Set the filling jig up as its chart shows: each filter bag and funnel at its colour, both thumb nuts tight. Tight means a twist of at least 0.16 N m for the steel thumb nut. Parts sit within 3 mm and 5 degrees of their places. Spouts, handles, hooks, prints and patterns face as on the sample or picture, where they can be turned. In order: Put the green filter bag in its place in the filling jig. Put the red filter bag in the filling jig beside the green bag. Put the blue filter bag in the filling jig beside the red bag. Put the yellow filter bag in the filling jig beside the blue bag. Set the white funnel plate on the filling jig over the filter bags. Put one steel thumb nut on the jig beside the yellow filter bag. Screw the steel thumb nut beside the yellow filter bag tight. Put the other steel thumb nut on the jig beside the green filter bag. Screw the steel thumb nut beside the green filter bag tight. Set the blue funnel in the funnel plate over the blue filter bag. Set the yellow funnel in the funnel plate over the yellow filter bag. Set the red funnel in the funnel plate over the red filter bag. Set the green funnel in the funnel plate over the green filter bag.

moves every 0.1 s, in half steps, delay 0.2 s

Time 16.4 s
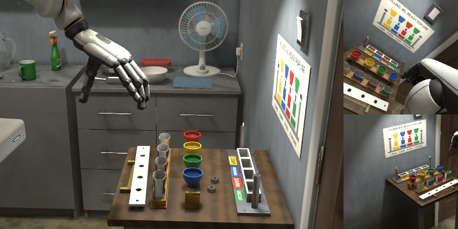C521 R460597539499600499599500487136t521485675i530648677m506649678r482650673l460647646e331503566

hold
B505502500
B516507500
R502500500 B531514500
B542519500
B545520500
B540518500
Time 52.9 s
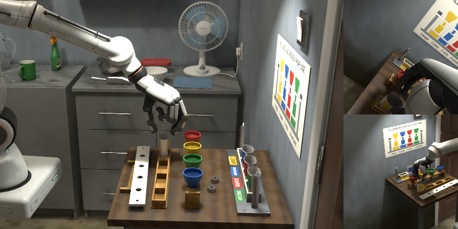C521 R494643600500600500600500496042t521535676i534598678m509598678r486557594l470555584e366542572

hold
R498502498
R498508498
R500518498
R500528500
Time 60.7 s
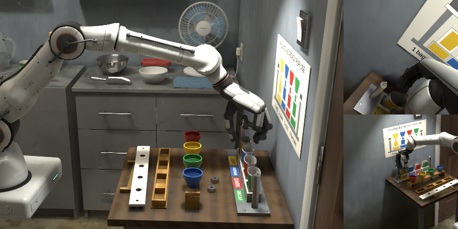C521 R559644591500600499600500495053t521530677i534604678m509604678r486557594l469556584e423563578

R405486473
R395500469498498500500
R395498469496498500500
R395500469496498502500
R393500469496498502500
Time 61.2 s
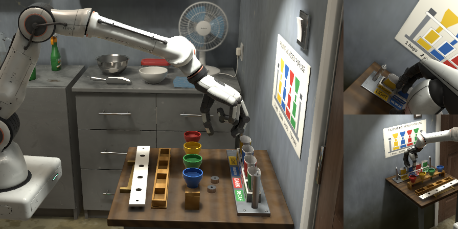C521 R535638584502600497600497497053t521530677i534604678m509604678r486557594l469556584e400549574

R393500469496498502500
R395500471496498502500
R393500469496498502500
R397498471496498504500
R397500469496498504500
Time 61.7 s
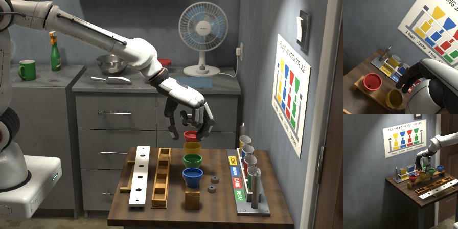C521 R504638575504600494600496499053t521530677i534604678m509604678r486557594l469556584e373542572

R399504471496498502500
R403520473496498502500
R409540475
R437564482498498504500
R468574489
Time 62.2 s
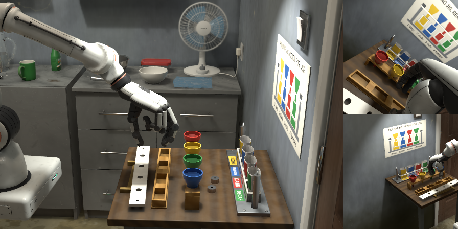C521 R480643569504600491600496500053t521530677i534604678m509604678r486557594l469556584e347544572

R488562494
R496542496
R498518498
hold
hold
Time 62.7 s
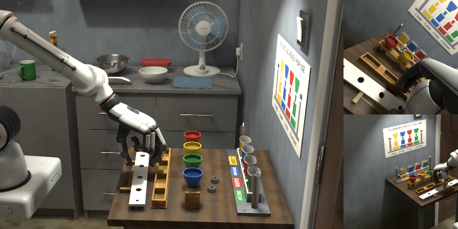C521 R476656567503600491600497501053t521530677i534604678m509604678r486557594l469556584e350543572

R500498500
R500500500
R500506500
R500516500
R500526500
R498532500
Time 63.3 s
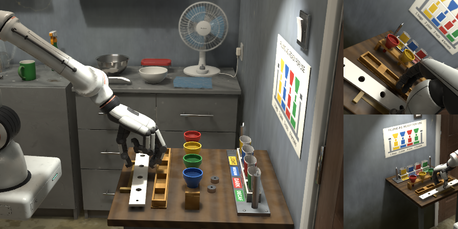C521 R476658567503600491600498501053t521530677i534604678m509604678r486557594l469556584e351543572

R498526498
R500518498
R500510500
R498510500
Rm500504502
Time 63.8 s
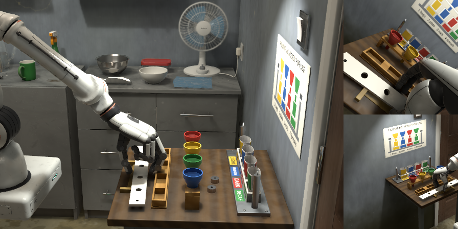C521 R476663568504599491600496501051t521530677i534603678m509601676r486557594l469556584e354542572

hold
Rt500503500i500498500m500501502
Rt500508500i500493500m500495501
Rt500511500i500489500m500491501
Rt501509499i500497500m500498500r500500499l501500499
Rt502523494i499492498m500492497r500500496l501500497
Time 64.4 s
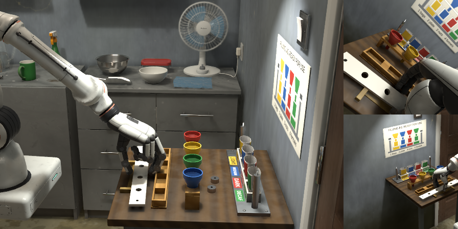C521 R476664567504599490600496501041t521535677i534597678m509596677r486557594l469556584e355542572

Rt504537487i498486495m499486493l501501496
R500502500t504538486i498483494m499483493r500500496l501501496
R500490500t504539486i497479494m499480493r500500496l501501497
R500472498t503537487r500500496l500501497
R500442498r500501496l500501497
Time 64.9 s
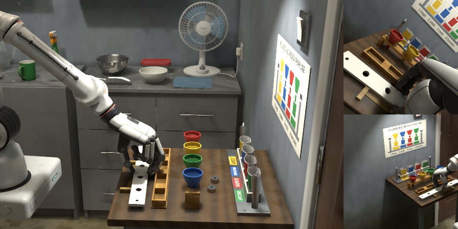C521 R476664568503600491600497501037t522539676i534598677m508596677r486557589l470557580e354543572

R500418500m500477490r500501496l500501497
R508402500
R520398499t504532489m499476490r499501496l500501497
R548412497
R576430496500502500500
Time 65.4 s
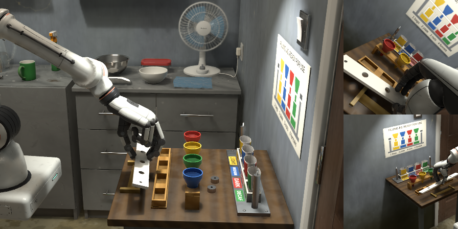C521 R478642567503600491600497501030t520544675i533593677m509597679r486558583l470559575e345544572

R596462495t504530490r500502498l500500498
R606482495500502500500t504529491i499485496m500477490
R608496495t504528491m500478490r500502499
R608498495500502496500t504527491i499486496r499502499
R606500495t504525492i499488496m499479491
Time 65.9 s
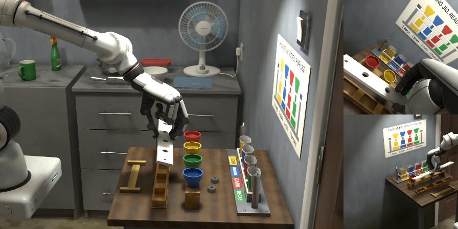C521 R503632566501600491600499500030t520543675i533593677m509596679r486560580l469559572e368542571

R604498493500502496500t503524493i499489497m499480491
R604498493t503523493m499481491
R606498495500502494500t503522493i499490497
R608498495t503522494m499481492
R606496495t503523493
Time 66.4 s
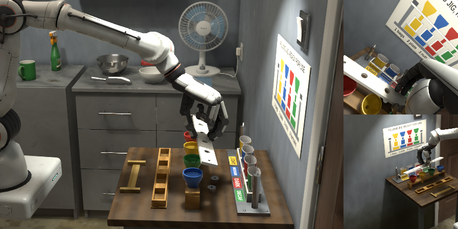C521 R532633565501600491600498498031t521543675i533592677m509596679r485561579l469559572e396547570

R600496495500502496500t503525493i499489497m499480491
R590498495
R564500496
R536502497
R516500498500502494500t506523493i499493498
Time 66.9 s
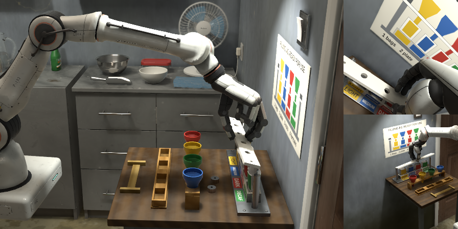C521 R555633563501600491600498497031t520542676i533591677m510596679r485561579l469559572e419559570

Rt507522494i499495499m498484493
Rt508520495i499497499
Rt508519495
Rt508517495i500498499m498483492
R496496500
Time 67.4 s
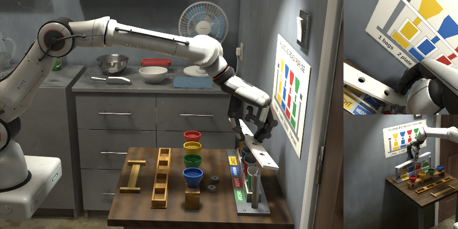C521 R559634563503600491600496497031t518541676i533590677m510597679r485561579l469559572e420560569

R494496500500502496500t506519495m498482492
R492496498502502492500t506526493i499496499m498480492
R492496498504502486500t507531490i499493498m498478490
R492498498504502484500
R492498498504502484500t507531490i499491497m499476489
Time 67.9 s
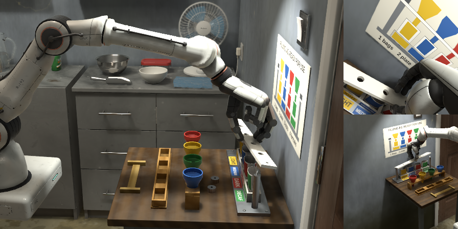C521 R558633563508599492600492497032t520541676i533590677m509597678r485561579l469559572e416557569

R492500498504502484500i499491498
R492498496504502486500
R494498496504502488500t506530491i499492498
R494498498504502488500t506528492i499493498m499477490
R496498498t506526493i499494498m499478491
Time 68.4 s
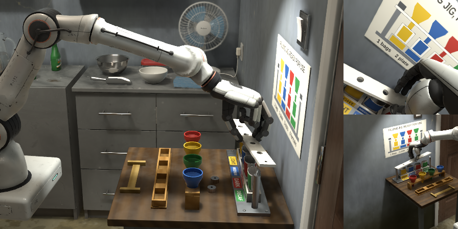C521 R557633563523597495597477498031t521541676i534590677m509597678r485561579l469559572e409553569

Rt506524493i499495498m499481492
Rt505520495i500503501m498481492
Rt504517496i501506502m498483493
Rt504513497i500501500m499484493
R500498498502502498500t505512497
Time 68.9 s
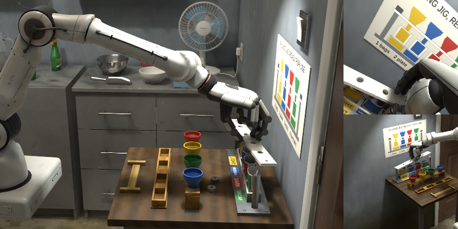C521 R557633563526597496597474498029t521542676i533586676m509598679r485561579l469559572e408552569

R500500496502500498500t505511497i499499499m499486494
R498502496502496498500m499484493
R498502496502496496500t504516496i500499500m499483493
R498502494504498496500t504522494i500496499m499481492
R498502494504498496500t503527492i499494498m499479491
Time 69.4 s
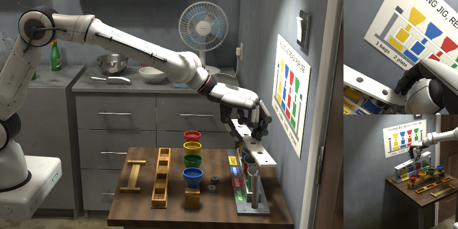C521 R557634563527596498596473500031t522540676i532587676m509596678r485561579l469559572e408552568

R498504494506498496500t503526492
R498506494506498498500t503524493
R498506496506500498500t502521494
R500504496t501519495i501501501m498479491
Rt501518495
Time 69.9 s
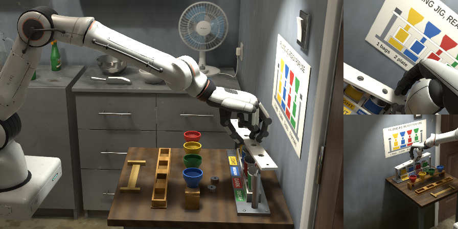C521 R557635562529596503596471503026t524542676i531581674m510597679r485561579l469559572e408553566

Rt501518496i501502501m499481492
Rt502516497m499483493
Rt501514497i500503501
Rt501511497i500504501m499486494
R496500498t500509498i500504501m500488495
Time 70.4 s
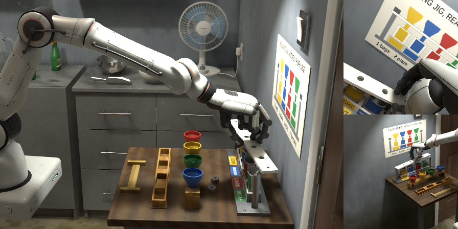C521 R557636562530595504595470502027t523541677i533583675m509597679r485561579l469559572e408553566

R496504498t500507498i500504501m500489496
R498506498t500509498i500502501m499487495
R498508500t500511497i501500500m499486495
R496508500t500514497i500498500m499486495
R496506500i500497499m500486494
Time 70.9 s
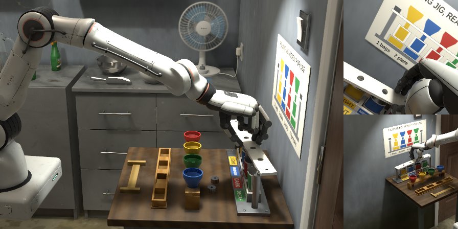C521 R557637562530595504595470502031t523540677i533589677m509596678r485561579l469559572e409553566

R498504498t500515496m500484494
R498504498t500513497m500486495
Rm499485494
hold
Rt500511497i500501500
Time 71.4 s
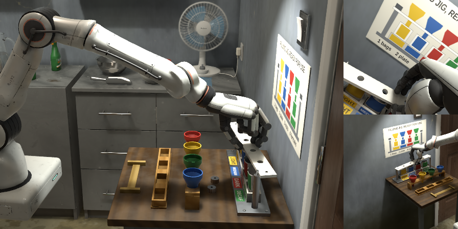C521 R557639562530595504595470502029t523541677i533586676m510596679r485561579l469559572e409553566

R498500500502502500500m499486495
hold
R498500498500500500500t500509498m499489496
Rt500503500m500496499
Rt500499500m500501500
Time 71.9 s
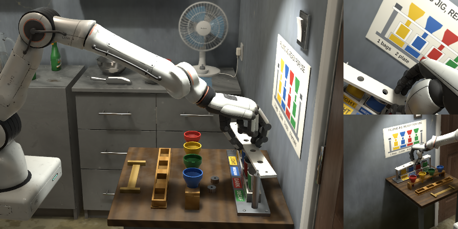C521 R557639562530595504595470502029t522541676i533587676m509596679r485561579l469559572e409553566

Rt500498500i500501500
R498500500t500498500i500502500m500502500
Rt500497500i500503500m500503500
Rt500494500i500507501m500506500r500499502l500499502
Rt500490500i501513501m500508499
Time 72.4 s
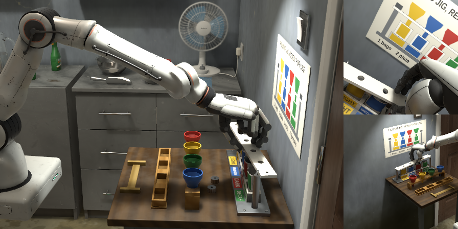C521 R557639562530595504595470501034t522538677i533589676m509599679r485561579l469559572e409553566

Ri501512502m500505499r500497508l501499506
Rt499495500i501509501r500498506l502496506
Rm500499500r501497506l502498508
Rr501498505
Ri500501500r500498504l500501504
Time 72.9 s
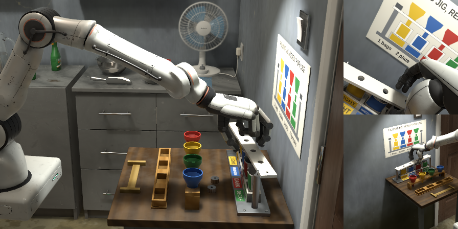C521 R557639562530595504595470501055t521528677i534604678m509605678r486557588l470555581e409553566

Rr500500503l500500503
Rr500501502
Rr500501502
hold
hold
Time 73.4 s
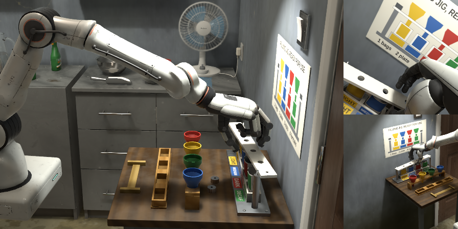C521 R557639562530595504595470501055t521528677i534604678m509604678r486557593l470556585e409553566

R502498502500498504500r500500501
R508498504498496510500
R514498504494494516500
R516498504493494520500
R512500504491494522500
R506502504491494522500
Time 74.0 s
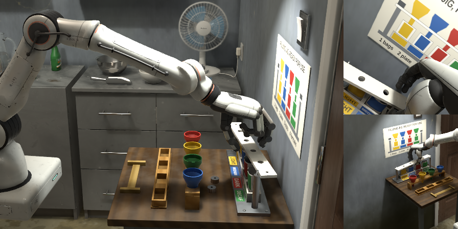C521 R559639563519598502598481506055t521528677i534604678m509604678r486557594l470556585e415557566

R500502504493494520500
R500500502494496514500
R498498500498498508500
R498498500
hold
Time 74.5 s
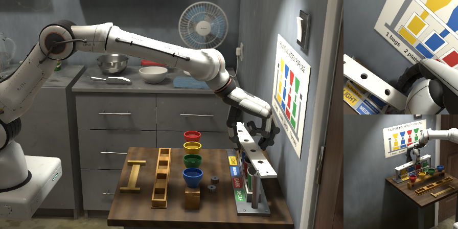C521 R560640564503600496599497510055t521528677i534604678m509604678r486557594l470556585e423562567

hold
Rt500503500i500498500m500497500
Rt500509500i500492500m500492500
Rt500512500i500489500m500488500
Rt500502500i500498500m500499500
Rt501509498i499499499m499497498r500501498l501500499
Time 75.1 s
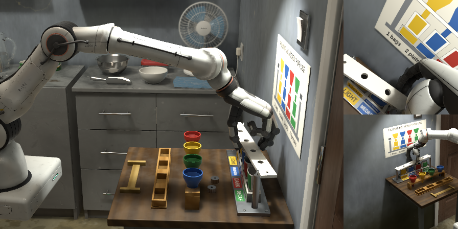C521 R559640564502600497599498510045t521533677i534599678m509599678r486557594l470556585e423562566

Rt502525492i498492497m499491495r500500496l501500496
Rt504537487i498483495m499482493r500500496
Rr500500496l501501496
R498494498t504536488i498481495m499479493r500500496l501501496
R498486498500498500500r500500496
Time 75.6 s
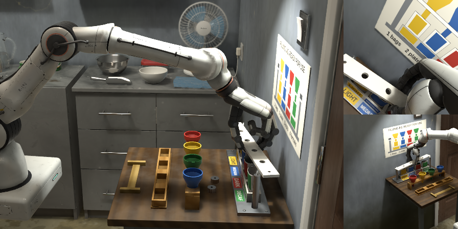C521 R559641564503600497599498511038t521539675i534597677m509598677r486557590l470556581e423562566

R496476500500496500500r499501496l500501497
R496472500r499501496l500501497
R496472500
R498482498m500481493r500501497l500501497
hold
